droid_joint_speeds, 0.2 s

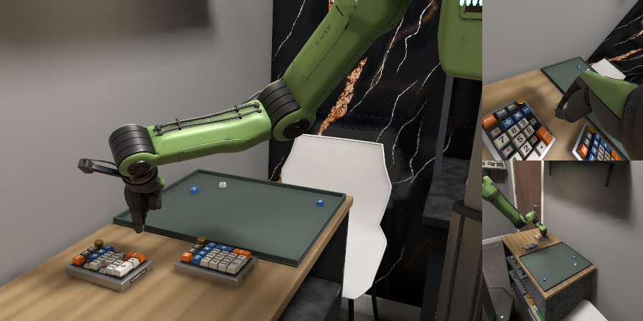R joints 4 37 79 -102 118, 350 -534 81, 2 -8 -100, -58 -81 6, 2, tips 15 35 125, 15 61 125, 6 44 67, -10 41 59. Torso joints 822. Base. Camera 656 324 500, -51 -80 -31, -85 53 1

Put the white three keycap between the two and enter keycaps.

[0.63, -0.23, -0.64, -0.29, 0.22, 1.00, 0.000, 0.000, 0.000, 0.000, 0.000, 0.000, 0.000, 0.000, 0.000, 0.000, 0.000, 0.000, 0.000, 0.000, 0.000, 0.00]
